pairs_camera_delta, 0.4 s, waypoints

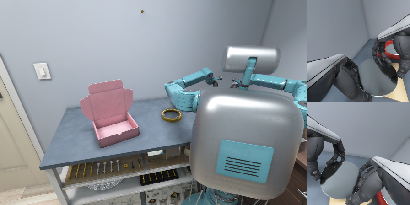R 581 -60 1274, -33 78 53, 31 -45 84, 52, tips 12 -1 124, 14 94 125, 6 39 111. L 495 -76 1303, 33 89 31, -41 43 -80, 53, tips 13 1 124, 14 -93 125, 5 -41 110. Base. Camera 644, -1 -88 -48

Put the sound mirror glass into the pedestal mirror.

R: position x=-2 y=-1 z=+0 rotation rx=+0.2 ry=-0.1 rz=+0.1 grip=-2 thumb thumb_x=+3 thumb_y=+2 thumb_z=+1 index index_x=+0 index_y=+0 index_z=+0 middle middle_x=+0 middle_y=+0 middle_z=+0 | L: position x=+2 y=+0 z=-1 rotation rx=-0.1 ry=+0.2 rz=-0.2 grip=-2 thumb thumb_x=+3 thumb_y=-1 thumb_z=+0 index index_x=+0 index_y=+1 index_z=+0 middle middle_x=+0 middle_y=-1 middle_z=+0 | base forward=+0 left=+0 turn_left=+13.2
